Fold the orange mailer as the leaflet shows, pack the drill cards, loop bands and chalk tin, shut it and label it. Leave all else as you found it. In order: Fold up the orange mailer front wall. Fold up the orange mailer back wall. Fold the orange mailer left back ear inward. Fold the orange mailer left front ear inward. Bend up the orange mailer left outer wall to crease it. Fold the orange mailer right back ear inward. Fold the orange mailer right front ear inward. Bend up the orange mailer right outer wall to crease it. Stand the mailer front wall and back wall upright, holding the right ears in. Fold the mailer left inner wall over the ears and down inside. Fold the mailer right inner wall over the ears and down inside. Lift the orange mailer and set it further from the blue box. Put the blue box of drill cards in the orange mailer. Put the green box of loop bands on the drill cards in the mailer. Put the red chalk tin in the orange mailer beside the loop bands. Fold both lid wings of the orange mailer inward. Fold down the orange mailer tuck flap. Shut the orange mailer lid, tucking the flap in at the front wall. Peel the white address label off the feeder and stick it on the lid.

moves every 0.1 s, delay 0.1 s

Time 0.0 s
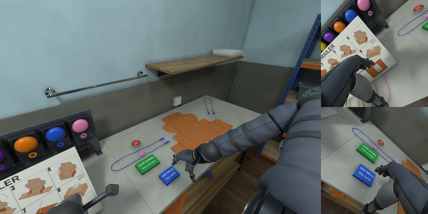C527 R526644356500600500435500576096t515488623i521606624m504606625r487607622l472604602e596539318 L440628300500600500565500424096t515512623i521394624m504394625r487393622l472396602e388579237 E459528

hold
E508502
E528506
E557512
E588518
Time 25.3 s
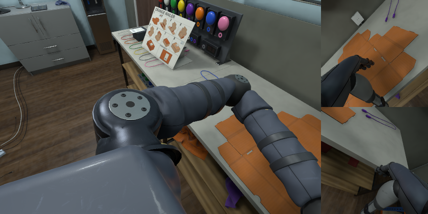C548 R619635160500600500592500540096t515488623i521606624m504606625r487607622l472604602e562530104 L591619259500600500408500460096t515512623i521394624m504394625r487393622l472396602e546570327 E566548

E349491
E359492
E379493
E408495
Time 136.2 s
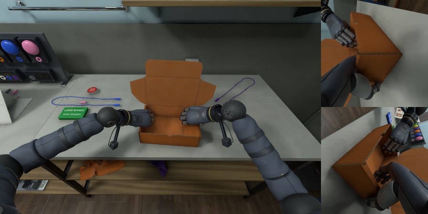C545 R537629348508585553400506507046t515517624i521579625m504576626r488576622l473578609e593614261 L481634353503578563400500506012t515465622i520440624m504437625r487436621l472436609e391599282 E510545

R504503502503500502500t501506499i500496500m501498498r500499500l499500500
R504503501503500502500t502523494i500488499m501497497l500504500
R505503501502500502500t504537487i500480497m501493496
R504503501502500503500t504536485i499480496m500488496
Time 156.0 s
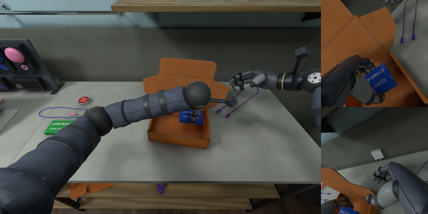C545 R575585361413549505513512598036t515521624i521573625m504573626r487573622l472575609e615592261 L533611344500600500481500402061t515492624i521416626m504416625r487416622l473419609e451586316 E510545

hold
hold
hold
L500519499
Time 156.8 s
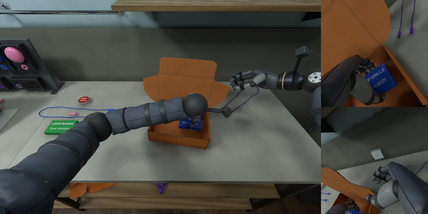C545 R576585361413549505513512598036t515521624i521573625m504573626r487573622l472575609e616591261 L534624344500600500481500402061t515492624i521416626m504416625r487416622l473419609e450592313 E510545

L500524499500500501500t500490500i499505500m500504500
L499512500t500497500i500502500m500501500r500501500
Lt500501500i500499500m500499500r500499500l500499500
Lt500502500i500498500m500498500r500497500l500497500
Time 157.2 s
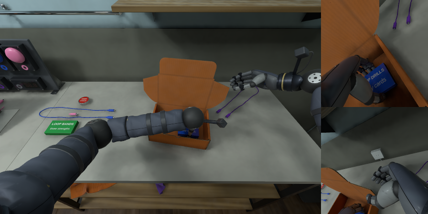C545 R576585361413549505513512598036t515521624i521573625m504573626r487573622l472575609e616592261 L534635344500600500481500402062t515493624i521416626m504416625r487416622l473419609e449596311 E510545

Lt500503500i500496500m500496500r500496500l500496500
Lt500504500i500496500m500496500r500495500
Lt500507500i500492500m500491500r500491500l500490498
Lm500493500
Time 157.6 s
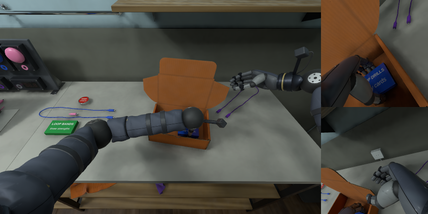C545 R576585361413549505513512598036t515521624i521573625m504573626r487573622l472575609e616592261 L534636344500600500481500402070t515496624i521412626m504412625r487412622l473415609e449596310 E510545

Lt500503500
Ll500498499
Ll500498499
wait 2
L500476500
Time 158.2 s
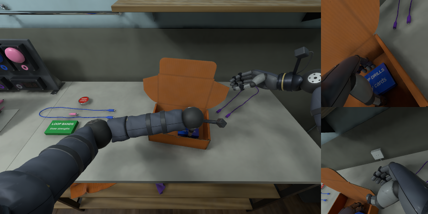C545 R576585361413549505513512598036t515521624i521573625m504573626r487573622l472575609e616592261 L534636344500600500481500402082t515502624i521405626m504405625r487405622l473405607e449596310 E510545

L497455500t500504500i500495500m500495500r500495500l499496498
L479457500500499500500t500507500i500492500m500492500r500492500l499493497
L458472501501498500500e464490505
L448480503501498500500e454492502
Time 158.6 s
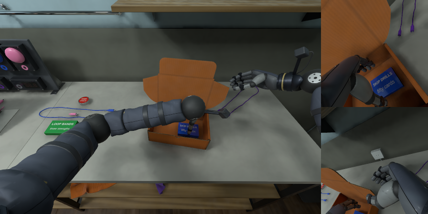C545 R575585361413549505513512598036t515521624i521573625m504573626r487573622l472575609e615592261 L530622344500600500482500402091t515506624i521400626m504400625r487400622l472400605e446592313 E510545

L446483503500498500500e453493498
L447487503500498500500e452494493
L446490502500498501500e451493489
L445494502500498501500e451493485
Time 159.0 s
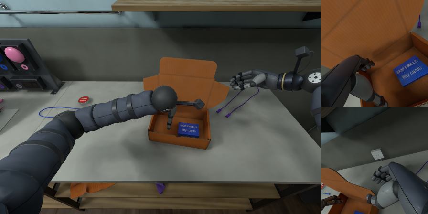C545 R576585361413549505513512598036t515521624i521573625m504573626r487573622l472575609e616591261 L508614345500600502485502401096t515509624i521397625m504397625r487397622l472397603e426588312 E510545

L445497503500498500500e450493481
L445501503500498500500e450492476
L445504502500498501500
L445506501499498501500
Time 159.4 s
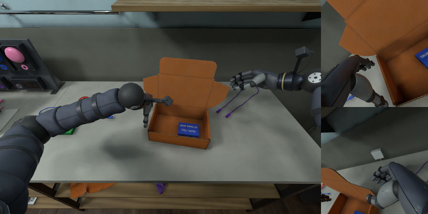C545 R576585361413549505513512598036t515521624i521573625m504573626r487573622l472575609e616592261 L484612347500600502488502401096t515509624i521397625m504397625r487397622l472397603e404585304 E510545

L446507500499498500500
L446507500499498500500
L445507500
L445507501500498500500
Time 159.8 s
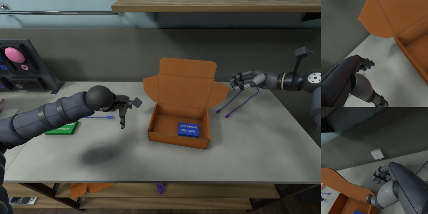C545 R576585361413549505513512598036t515521624i521573625m504573626r487573622l472575609e616592261 L460616347499600501491501400096t515509624i521397625m504397625r487397622l472397603e384580289 E510545

L445506501500498500500
L445506501499498500500
L445506501
L445506501500498500500
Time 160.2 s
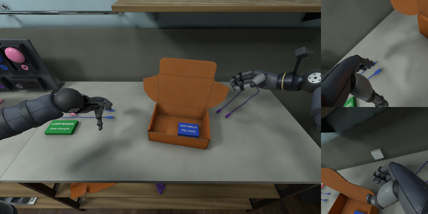C545 R576585361413549505513512598036t515521624i521573625m504573626r487573622l472575609e616592261 L436618347499600500493500400096t515509624i521397625m504397625r487397622l472397603e370568273 E510545

L446505501
L446505500500498500500
L445505500
L445504500500498500500
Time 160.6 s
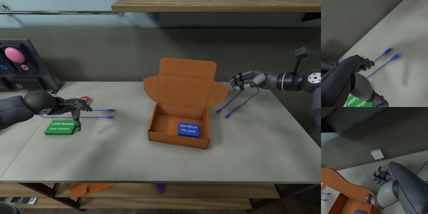C545 R576585361413549505513512598036t515521624i521573625m504573626r487573622l472575609e616592261 L412621348500600500496500400096t515509624i521397625m504397625r487397622l472397603e365554260 E510545

L447503500
L453503500500499500500e499490489
L461502501500499500500
L478501501
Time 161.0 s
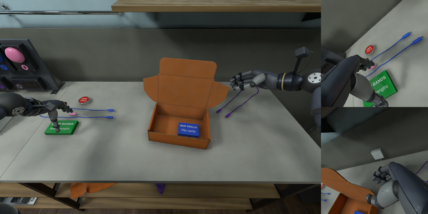C545 R576585361413549505513512598036t515521624i521573625m504573626r487573622l472575609e616592261 L389622348500600500498500400096t515509624i521397625m504397625r487397622l472397603e364546253 E510545

L493501500
hold
hold
hold
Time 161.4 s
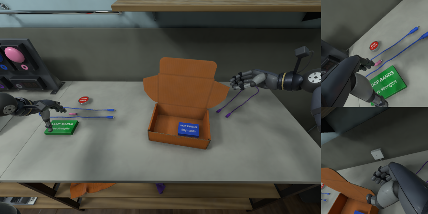C545 R576585361413549505513512598036t515521624i521573625m504573626r487573622l472575609e616591261 L383623348500600500498500400096t515509624i521397625m504397625r487397622l472397603e363545252 E510545

hold
L497515500
L495529500
L496531500
